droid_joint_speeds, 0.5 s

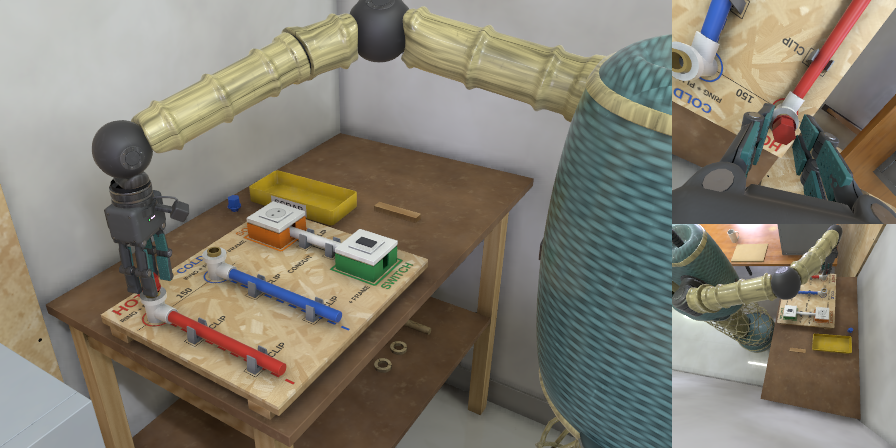R joints 102 1 71 74 -73 -76 -125, 781 229 123, 0 0 -100, -24 97 0, 37. Torso joints 616. Base. Camera 10 809 739, 48 -72 -50, -84 -54 -3

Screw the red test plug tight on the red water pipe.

[0.00, 0.00, -0.01, 0.00, 0.01, 0.01, 0.07, 0.87, 0.000, 0.000, 0.000, 0.000]
